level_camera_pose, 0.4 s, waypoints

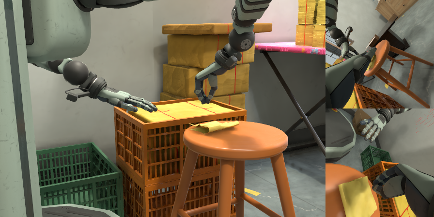R 123 211 1034, 1 100 1, -89 0 45, 0, tips 13 35 103, 17 46 105, 3 47 105, -11 47 102. L -106 262 984, 29 96 -1, -94 29 16, 25, tips 47 -87 62, 22 -121 81, 4 -129 86, -15 -122 81. Camera 748, 0 22 98, 100 2 0
R531553509501600501411500545000t500500500i500500500m500500500r500500500 L474566496529596499406529516025t500500500i500500500m500500500r500500500

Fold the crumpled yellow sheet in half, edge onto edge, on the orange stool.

R545549520501600501414500550005t500495502i500502501m500502501r500501500 L476562501524597498405524522025r500499499
